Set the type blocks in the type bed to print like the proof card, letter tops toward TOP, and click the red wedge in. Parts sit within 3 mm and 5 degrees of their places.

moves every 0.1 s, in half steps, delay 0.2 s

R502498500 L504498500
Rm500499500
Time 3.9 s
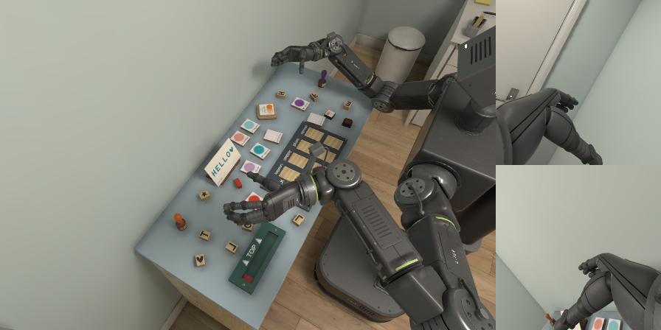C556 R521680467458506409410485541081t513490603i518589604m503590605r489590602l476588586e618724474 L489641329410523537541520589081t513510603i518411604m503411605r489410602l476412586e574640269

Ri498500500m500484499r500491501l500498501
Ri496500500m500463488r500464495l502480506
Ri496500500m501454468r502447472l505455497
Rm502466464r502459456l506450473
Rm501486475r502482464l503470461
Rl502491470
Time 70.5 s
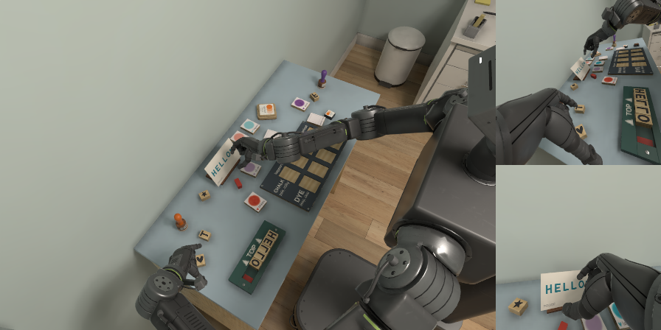C556 R480711395445582484456489589029t512510604i512568605m505536562r492534556l482533550e582691414 L460711313539591510525500403060t513511603i513412604m505463562r491466556l482467551e506666242

L504496502
hold
hold
L504498500
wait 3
L498506504t500496501i499505501
L490518508t500490501i499510501
L478538516t500488501i500512500
L470552523t500487500i500508499
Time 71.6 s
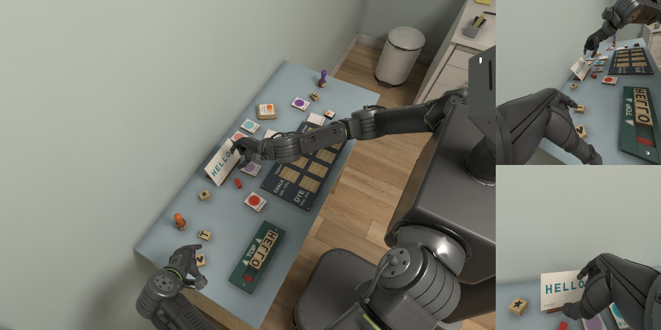C556 R480711395445582484456489589029t512510604i512568605m505536562r492534556l482533550e582691414 L460712313539591510525500403056t513508604i513417606m505463562r491466556l482467551e506666242

L466564525t500488500i500508499
L468566523t500494500r500500499l501500499
L478558516t501481498i502520498m500500498r500500498l501500498
L488544508500500502500t500501500i500502500m501500500r500500499l501500500
L496526504t500502500m500500501r500500501
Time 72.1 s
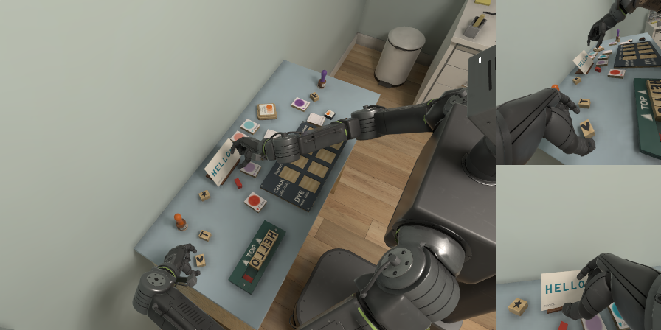C556 R480711395445582484456489589029t512510604i512568605m505536562r492534556l482533550e582691414 L453724317540591510524500403031t513491605i513432605m505463562r491466555l482467550e503673252

L500512502i499492501r500500501
hold
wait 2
L502498500
hold
hold
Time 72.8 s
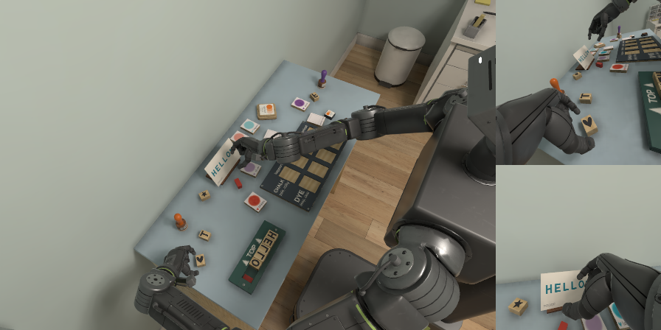C556 R480711395445582484456489589029t512510604i512568605m505536562r492534556l482533550e582691414 L452728318540591510525500403029t513489604i513432605m505463562r492466556l482467550e502675256

hold
L506506508
L508516516
L512530524
L515538526500500502500
L512538520
L508532514
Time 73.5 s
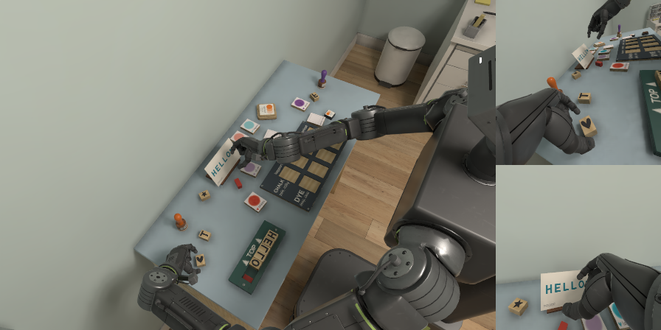C556 R480711395445582484456489589029t512510604i512568605m505536562r492534556l482533550e582691414 L452732321540591510524500403029t513489604i513432605m505463562r492466556l482467550e502676258

L504520506
L504510504
hold
hold
hold
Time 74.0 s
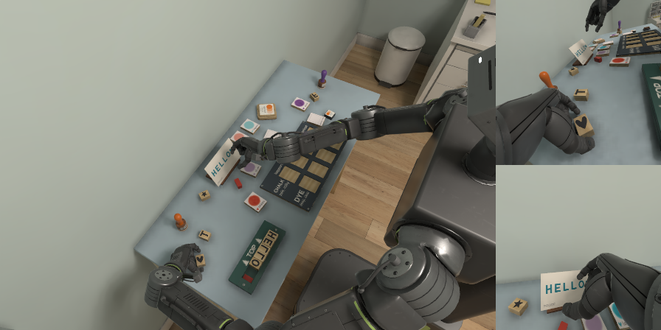C556 R480711395445582484456489589029t512510604i512568605m505536562r492534556l482533550e582691414 L453737323539592510524500403029t513489604i513432605m505463562r492466556l482467550e503679261

L502498500
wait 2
Lt500497500i500503500
Lt500491500i500508500
Lt500497500i500502500
Lt500491499i501508499m500500499r500500499l500500499
Lt500497500i500505500m501500500r500499500
Lt500497500i500505500r500499500
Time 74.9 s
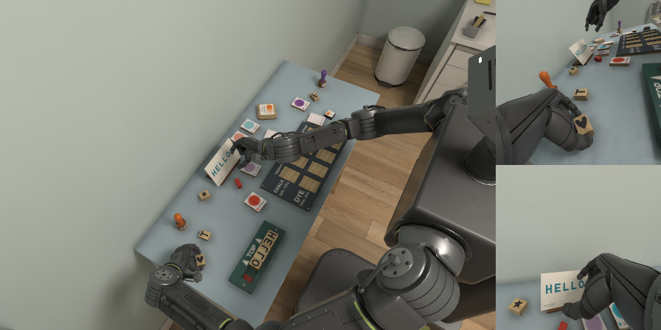C556 R480711395445582484456489589029t512510604i512568605m505536562r492534556l482533550e582691414 L453737323539592510525500403021t513484605i513437606m505463562r492466556l482467550e503679261

Lt500497499i500504499
Lt500489497i501511497m500500498r500500498l500500499
Lt501482495i502517495l500500498
Lt501482495i502517495m500500497r500500498l501500498
L504496500t502481495i503518495m500500497r500500498l501500498
L504480500r500500498l501500498
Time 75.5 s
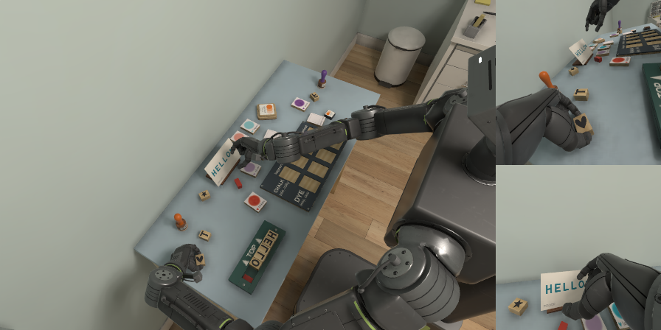C556 R480711395445582484456489589029t512510604i512568605m505536562r492534556l482533550e582691414 L453737323539592510525500403016t513480604i513441605m506463560r492466554l482467548e503679261

L504460502500498500500i502518495m500500497r500500498l500500498
L506428504502490502500r500500498l500500498e497472460
L512408506504480502500
L530416505508460504500m500500498r500500498l500499498
L552442503510444506500
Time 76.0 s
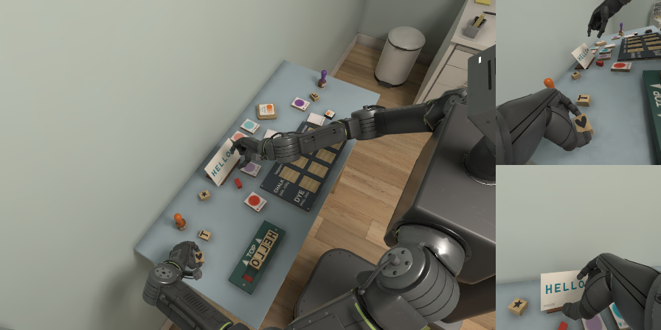C556 R480711395445582484456489589029t512510604i512568605m505536562r492534556l482533550e582691414 L453730323538592512527501404015t513480604i513441605m506463556r492466551l482467545e503677258

L580470492512432508500
L604486480514432508500m500499498r500499498l500499499
L615494472514440508500
L617498470514452506500e558432417
L616502474512460504500e567468437
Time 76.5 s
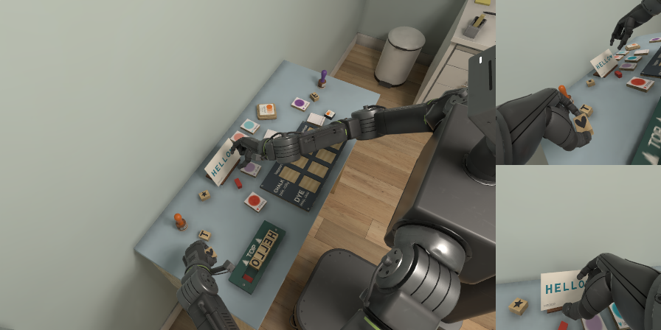C556 R480711395445582484456489589029t512510604i512568605m505536562r492534556l482533550e582691414 L466721322524592530564508424016t513480604i513441605m506462553r492465548l482466543e512667235

L616514474512464504500e599522446
L605522470508466506500r499499499e629562457
L577532468506472506500e624570474
L547534473502480504500
L524528486
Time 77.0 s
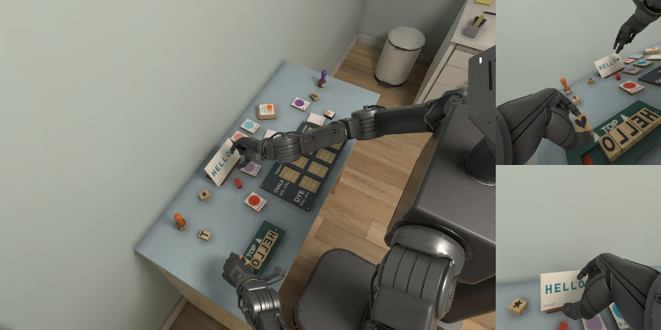C556 R480711396445582484456489589029t512510604i512568605m505536562r492534556l482533550e582691414 L488723317510590542582517445016t513480604i513441605m506462553r491465547l482465543e529663221

L510518494
hold
hold
hold
hold
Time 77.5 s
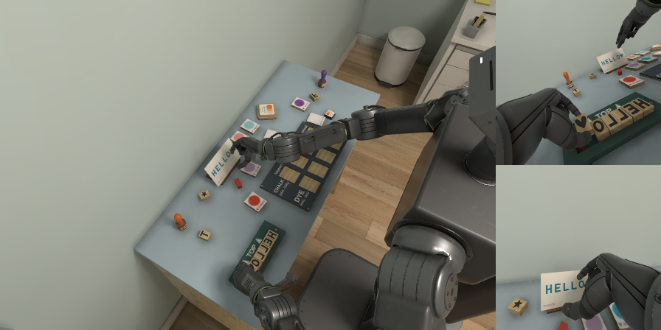C556 R480711395445582484456489589029t512510604i512568605m505536562r492534556l482533550e582691414 L492728314506590543585518451016t513480604i513441605m506462553r491464547l482465543e541670219

hold
hold
L502506500500498500500
L504512500
L504518500
L504520500
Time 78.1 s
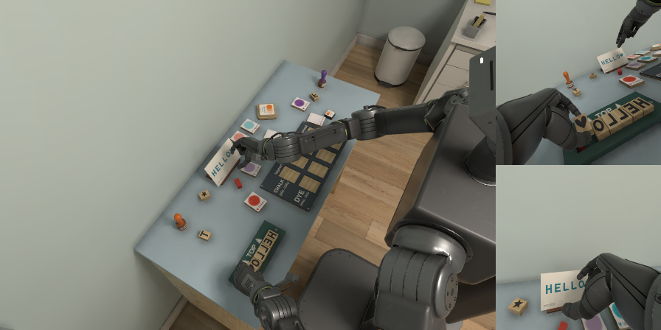C556 R480711395445582484456489589029t512510604i512568605m505536562r492534556l482533550e582691414 L492728314506590543585518451016t513480604i513441605m506462553r491464547l482465543e541671219

L502520500
L502516500
L506512500
L508508498498498498500
L506506500494498492500
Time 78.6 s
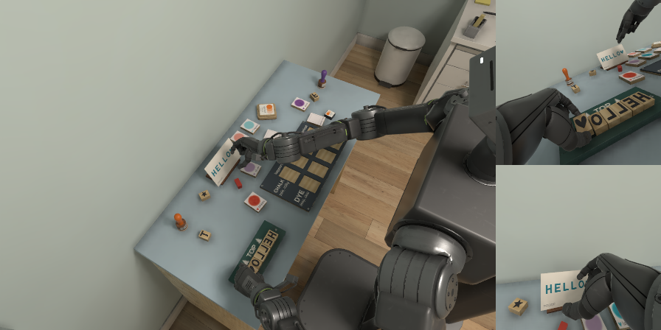C556 R480711395445582484456489589029t512510604i512568605m505536562r492534556l482533550e582691414 L492733314506590543586518451016t513480604i513441605m506462553r491464547l482465543e543674220

L502506504490500484500
L498506508488500476500
L496506506485500474500
L498504504
hold
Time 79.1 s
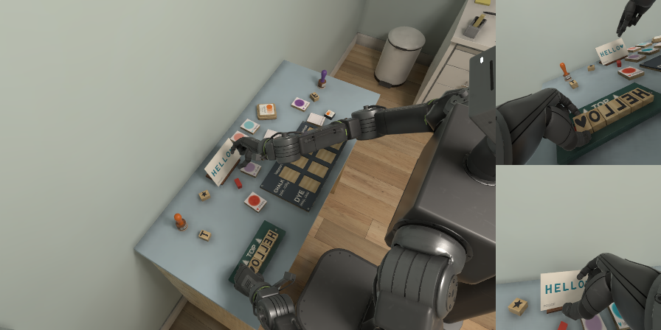C556 R480711395445582484456489589029t512510604i512568605m505536562r492534556l482533550e582691414 L492734314512591539587509451015t513479604i513440605m506462553r491464547l482465543e538673221

hold
hold
hold
R506508496498500498500 Lt501487497i502515496
R510520488496500498500 Lt500496499i500505499
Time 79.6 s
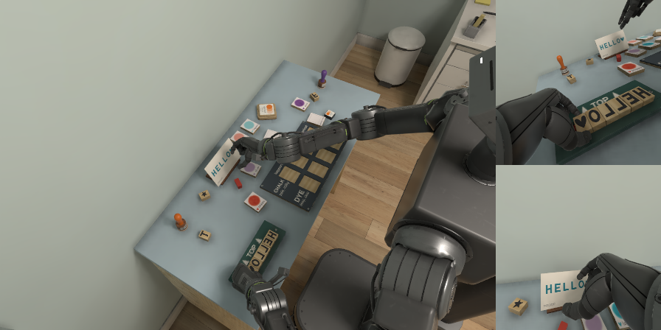C556 R480711395445582484456489589029t512510604i512568605m505536562r492534556l482533550e582691414 L492735314519592535587500451015t513479604i513440605m506462553r491464547l482465543e533671222

R518538478492500496500 Lt500501500i500499500
R521554470488500494500 Lt500501500i500499500
R525566465488500492500e518520484 Lt500501500i500498500
R523568468488498494500 L502494500t500502500i500498500
R520558476492498496500 L500484502t500506500i500495500m500500501r500501501l500500501
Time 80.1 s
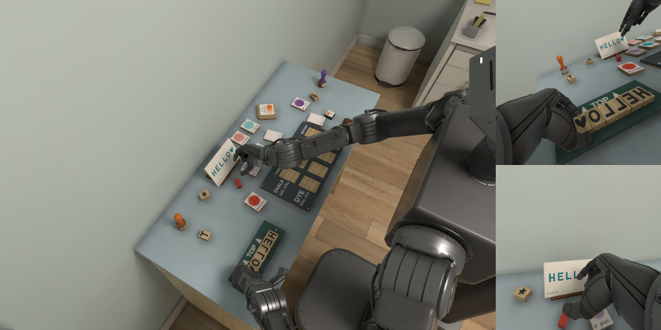C556 R483719391448583479456495590029t512510604i512568605m505536562r492534556l482533550e584695412 L492735314519592535587501451019t513482604i512438605m506462553r491464547l482465543e533671222

R514544488 L496470502t500507500i500494500m500501505r501502503l501502502
R508526494496500498500 L480452508502498500500i500496500m500502506r500501505l500502504
R504514498 L458438515506498500500t500503500m500501506l500501503
L424432525510496500500m499500505r500500502
L397434532512494502500r500500502l501500501
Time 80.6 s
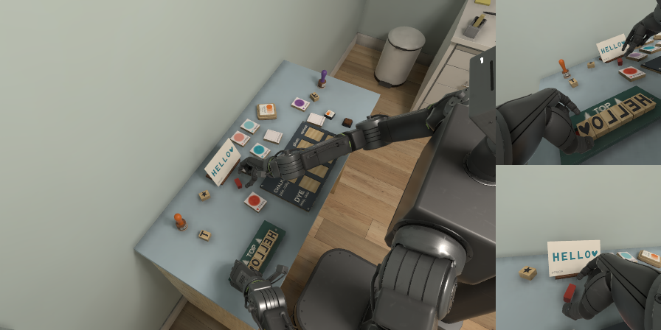C556 R485728387450583475456500590029t512510604i512568605m505536562r492534556l482533550e586697410 L490730315519591536588501452028t512488604i512432605m506464558r492466551l482467546e532669222

L377440538514492502500l501500501
L369446543516490504500r500500502l500500501
L365454545518490504500r500500502l500500501
L365460545518490504500l500500501
L377468540516490504500l500500501
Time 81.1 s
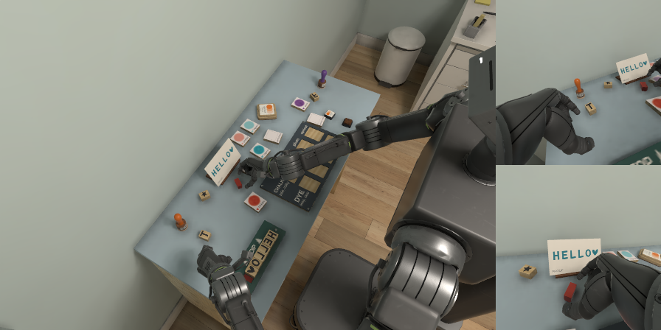C556 R485729387450583475456500590029t512510604i512568605m505536562r492534556l482533550e586697409 L467717322517588545590505456029t512489604i512432605m505463562r492466554l482467548e521668228

L393474536514492504500r500500501l500500501
L419482528510492504500l500500501
L444488519l501500501
L468492511504496502500
hold
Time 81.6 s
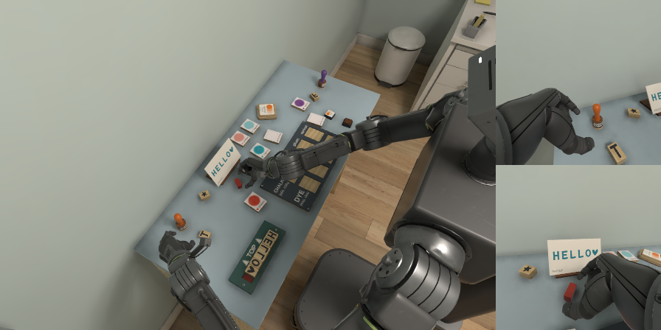C556 R485729387450583475456500590029t512510604i512568605m505536562r492534556l482533550e587697409 L444712330513583554592510462029t512489604i512432605m505463562r492466555l482467549e512675242

hold
L500498502
hold
hold
hold
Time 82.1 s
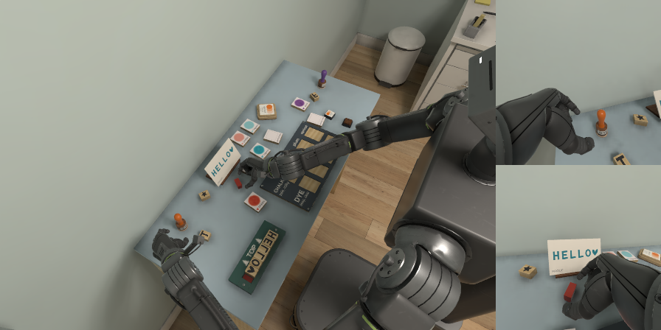C556 R485729387450583475456500590029t512510604i512568605m505536562r492534556l482533550e587697409 L440711331512582556592511463029t512489604i512432605m505463562r492466556l482467550e510676245

hold
R496506504
R490516506500500502500
R482530510
R480540512
R484540510498500502500
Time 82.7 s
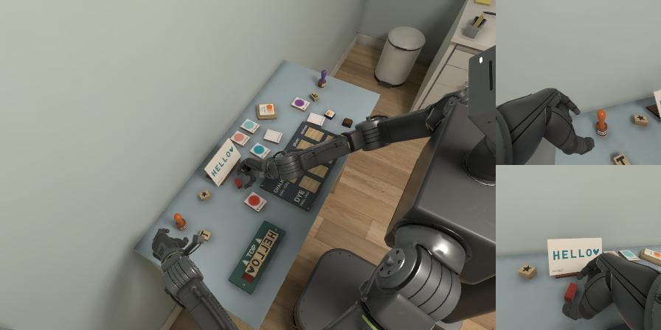C556 R484730388450583475456500590029t512510604i512568605m505536562r492534556l482533550e586697409 L440711331512582556592511463029t512489604i512432605m505463562r492466556l482467550e510677245

R490532508
R498520506500500502500 L504498500
R500510502
R502504500
hold
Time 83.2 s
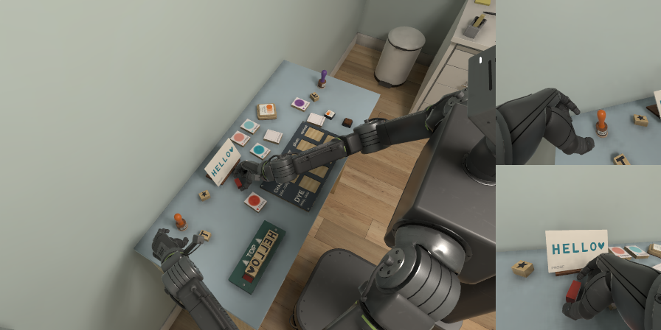C556 R481737390449582475456500590029t512510604i512568605m505536562r492534556l482533550e585698407 L440711331512582556592511463029t512489604i512432605m505463562r492466556l482467550e510677245

hold
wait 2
Rt501506500i501494500
Rt501511500i501489500
Rt501505500i501496500
Rt499500500
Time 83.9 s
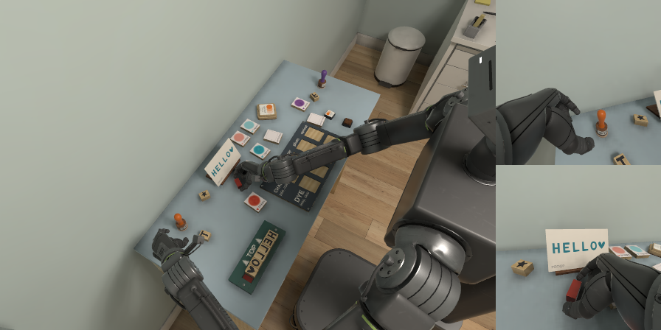C556 R480738389449582475456500590025t513513604i513564605m505536562r492534556l482533550e585698406 L440711331512582556592511463029t512489604i512432605m505463562r492466556l482467550e510677245

Rt500502500i500497500
Rt501510498i501489498m500500498r500500498l500500499
Rt502518496i502482496m500500497l501500498
Rt501519495i502482495r500500497
R502490500t501519495i502481494m500500497l501500498
R502476500r500500498l500500498e494492510
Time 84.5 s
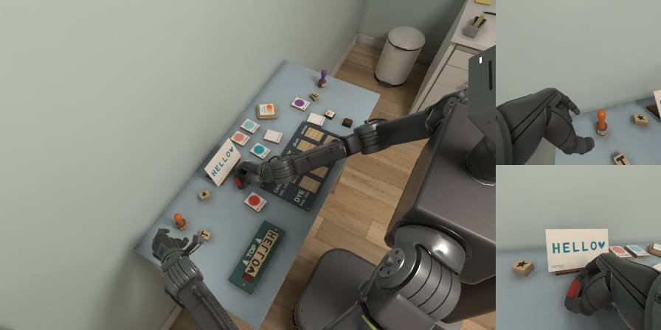C556 R480738389449582475456500590016t513519604i513558605m506536561r492534554l482533549e585698406 L440711331512582556592511463029t512489604i512432605m505463562r492466556l482467550e510677245

R504458488500496500500m500500497r500500498l500500498e494490512
R507440468502492502500r500500498l500500498e492490510
R511434436504486502500e488494498
R514438402506478504500m500500497r500500498l500501498e484498484
R518452374506472504500e481504470
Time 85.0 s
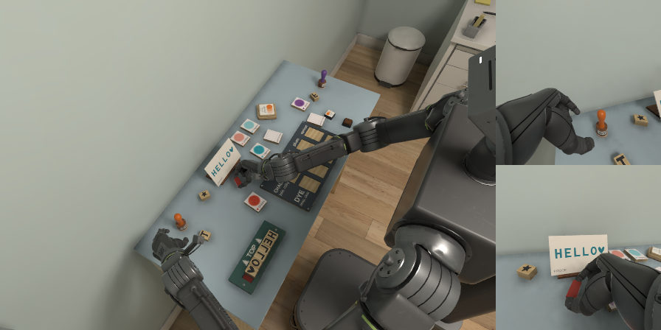C556 R481732388449582474454500589016t512519604i513558605m506536556r492534551l482533546e584697408 L440711331512582556592511463029t512489604i512432605m505463562r492466556l482467550e510677245

R519466358506470504500e479508458
R521476352506468506500m500501499r499501499l500501499e477510450
R521482348506468506500e475508446
R521488348506466508500e475508442
R521494348506466508500r500501499e475506438
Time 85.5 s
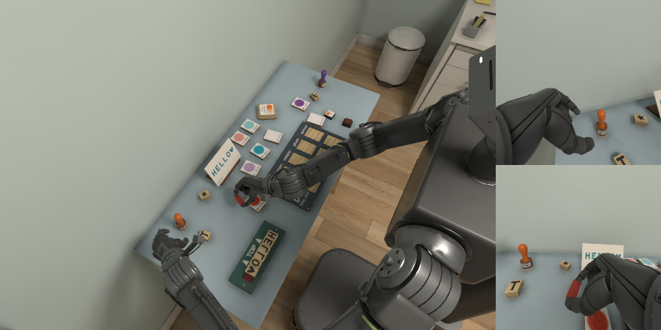C556 R484723363452582469439494579016t512519604i513558605m506537553r492534549l482534544e581698402 L440711331512582556592511463029t512489604i512432605m505463562r492466556l482467550e510676245

R521500348506466508500e471500439
R521506350506466508500e455482449
R521512362504470508500e453478453
R518520380504472506500
R516526408502478504500
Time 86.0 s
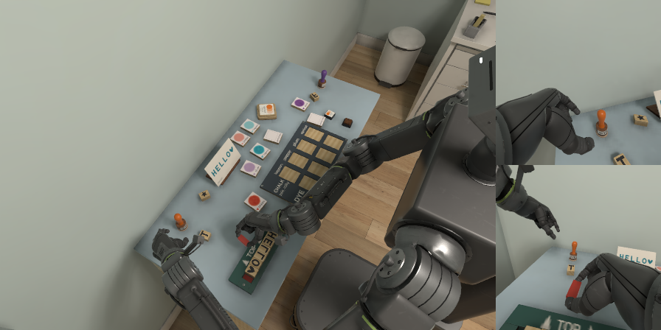C556 R487722330456581462423487562016t512519604i513558605m506537553r492535548l482535543e575698389 L440711331512582556592511463029t512489604i512432605m505463562r492466556l482467550e510677245

R511528438502484502500
R507524466
R506516484
hold
hold
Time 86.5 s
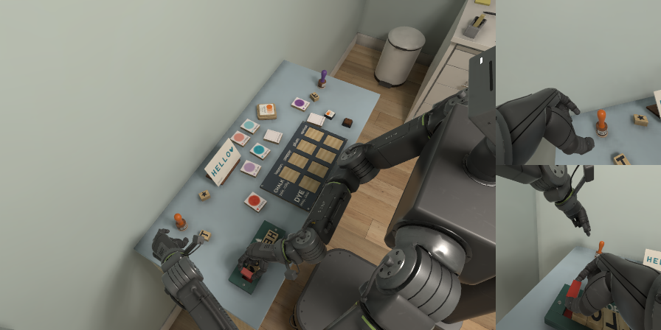C556 R490727311459581458415483549016t512519604i513558605m506537553r492535548l482535543e570697381 L440711331512582556592511463029t512489604i512432605m505463562r492466556l482467550e510677245

hold
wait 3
R502506502
R502512502
R502518502
R502520502
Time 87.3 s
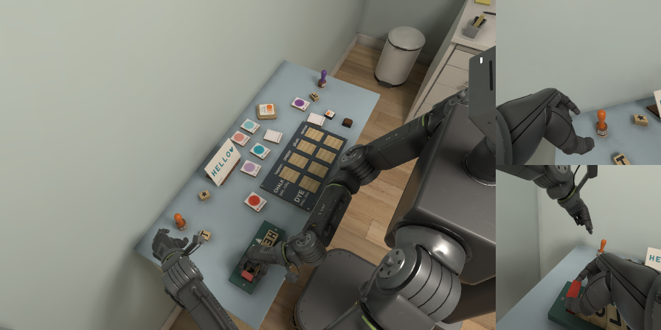C556 R490729310459581458415483549016t512519604i513558605m506537553r492535548l482535543e571697380 L440711331512582556592511463029t512489604i512432605m505463562r492466556l482467550e510677245

R504518504
R506512506
R506508506
R504508504
R506506500e498498500
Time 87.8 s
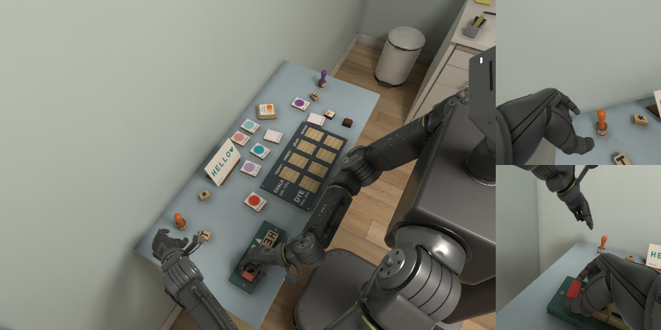C556 R490733311459581458415483549016t512519604i513558605m506537553r492535548l482535543e572698380 L440711331512582556592511463029t512489604i512432605m505463562r492466556l482467550e510677245

R508506498498500500500e496498500
R504504500494500492500
R500504502490500484500
R496504504488500476500
R496504504486500476500
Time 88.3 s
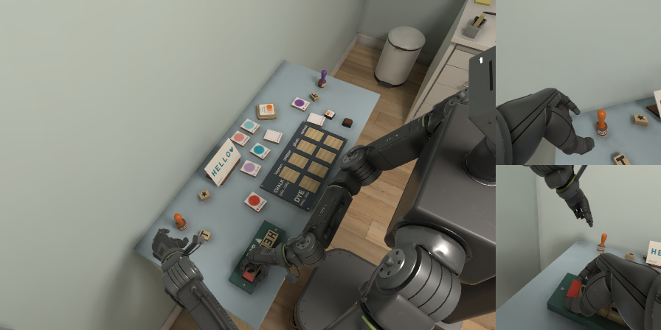C556 R491734311461581456414485550016t512519604i513558605m506537553r492535548l482535543e572698380 L440711331512582556592511463029t512489604i512432605m505463562r492466556l482467550e510677245

R498502502490500482500
R500500502
hold
hold
hold
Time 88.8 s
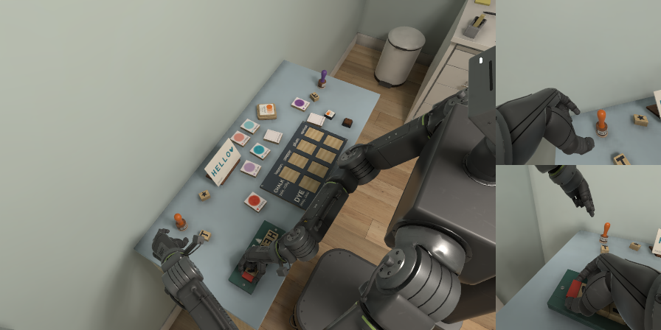C556 R490735311472582450413500550016t512519604i513558605m506537553r492535548l482535543e570697381 L440711331512582556592511463029t512489604i512432605m505463562r492466556l482467550e510677245

R502500500t500510498i501490498
Rt500501500i500499500
Rt500499500i500501500
Rt500499500i500501500
R502498502t500498500i500502500
R502496502t500498500i500503500
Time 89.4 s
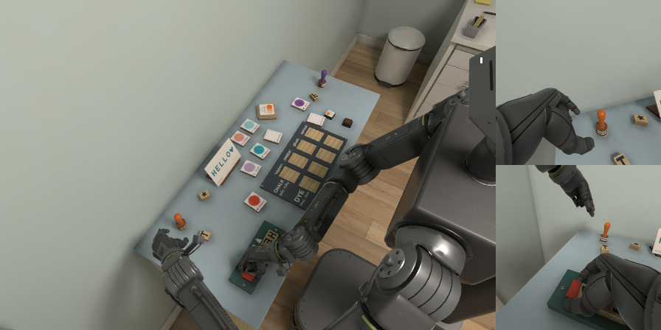C556 R490735311472582450413500550019t512517604i512559605m506537553r492535548l482535543e570697381 L440711331512582556592511463029t512489604i512432605m505463562r492466556l482467550e510677245

R502490500t500497500
R502482500t500498500i500502500m500499503r500500501l500499502
R502476498t500499500m500499506r500499503l500499503
R502476498i500501500m500499506
Rm500500505r500499505l501498503
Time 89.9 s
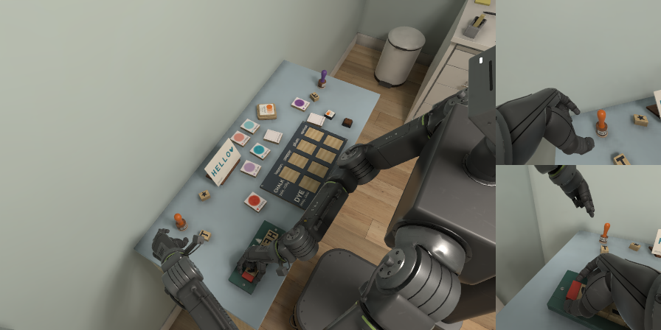C556 R490734311472582450413500550023t512514604i512563605m506537555r492535548l482534544e570696381 L440711331512582556592511463029t512489604i512432605m505463562r492466556l482467550e510677245

R502490500m500500503l501498503
Rm500500502r500500504
Rr500500502l500500501
Rl500501501
Rm500501501r500500501
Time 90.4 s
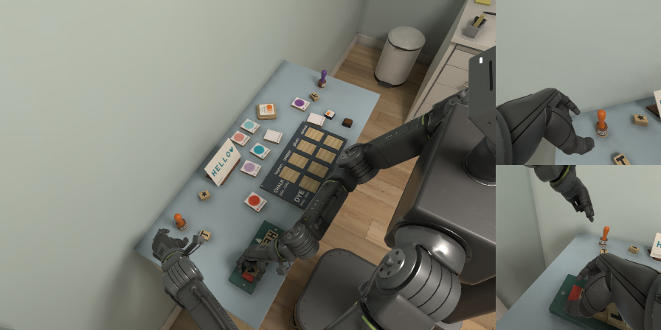C556 R490731311472582450413500550023t512514604i512564605m506536561r492534554l482532549e570696381 L440711331512582556592511463029t512489604i512432605m505463562r492466556l482467550e510677245

Rt500506500i500494500
R504500500t500511500i500489500l500500501
Rt500512500i501488500
R504502500t501503499i501496499
Rt502515495i503485494m500500498r500500498l500500499
R504502500t500502500i500498500m499500500r500500499l501500500
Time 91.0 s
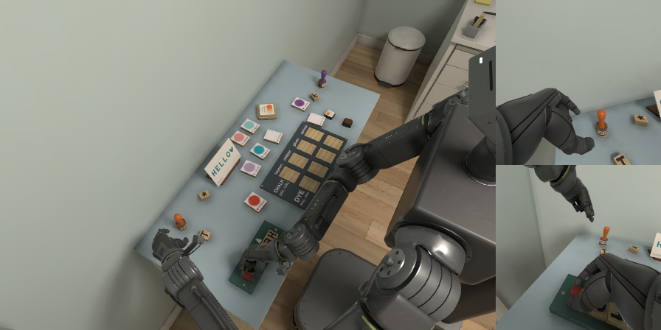C556 R490731311472582450413500550008t512525604i513553605m506537562r492534556l482533550e570696381 L440711331512582556592511463029t512489604i512432605m505463562r492466556l482467550e510677245

R502502500r500500501
R502504500t499497502m500500501r500500501
R502506500t501512496i502489496m500500499r500500499l500500499
R504508502t500501500i500500501m500499500r499500500l499500500
R504510502t501507498i501494498m500500499r500500499l500500499
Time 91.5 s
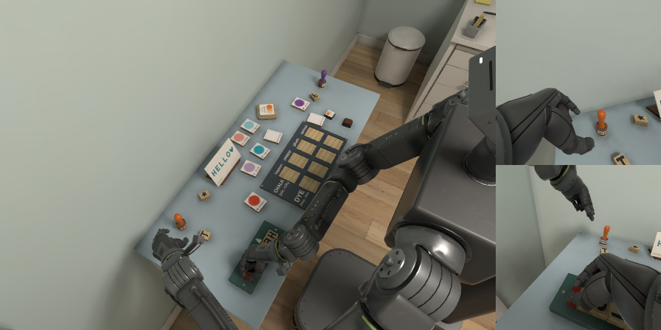C556 R490732311472582450413500550003t513528604i513549605m505537562r492534555l483533550e570696381 L440711331512582556592511463029t512489604i512432605m505463562r492466556l482467550e510677245

R502512502t499494502i499505502m500500501r500500501l500500501
R502516502t498493502i498506501
R502518502t498492503i498508502
R502518502t497491503i498509502
R502518502t497490503i498510503e496498498
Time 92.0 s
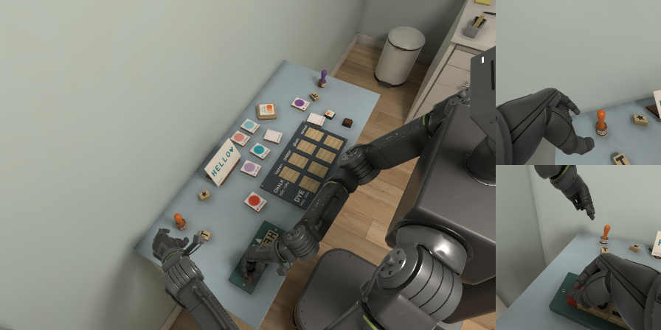C556 R490733311471582450413500550000t515534603i514545604m505537563r492534556l482533550e570696380 L441711331512582556592511463029t512489604i512432605m505463562r492466556l482467550e510677245

Rt496489503i498510503
R500520500t495487503i497511503
Rt495486503i497512503
Rt495485503i497514503
Rt494484503
Rt493483503i496516503
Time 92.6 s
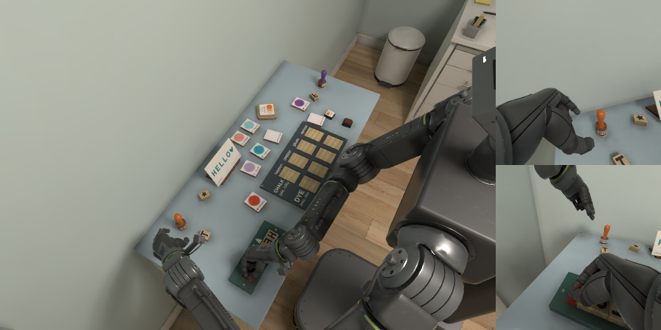C556 R490733311471581450413500550000t515534603i514545604m505537563r492534556l482533551e570696381 L441711331512582556592511463029t512489604i512432605m505463562r492466556l482467550e510677245

Rt493480502i496519502
R502512500t493472501i496526501
R502506500t493463500i496534500
R502498502t492461498i496537499
R500492502t499488499i497534498
R500484500t504509500i501504499
Rt504515501i502486502
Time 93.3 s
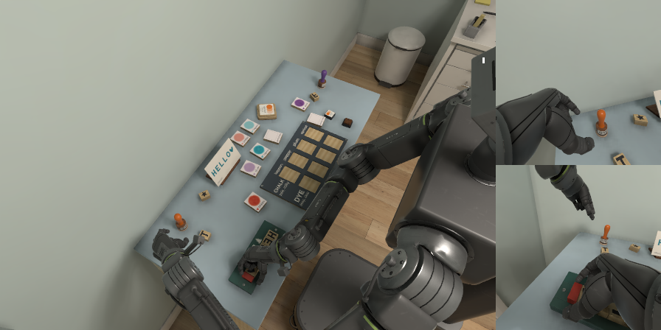C556 R490733311471582450413500550041t508501604i511572605m505537563r492534556l482533551e570696381 L440711331512582556592511463029t512489604i512432605m505463562r492466556l482467550e510677245

Rt503511500i502483502
R504498502i501489501
R502506502
R502514502
R502518502
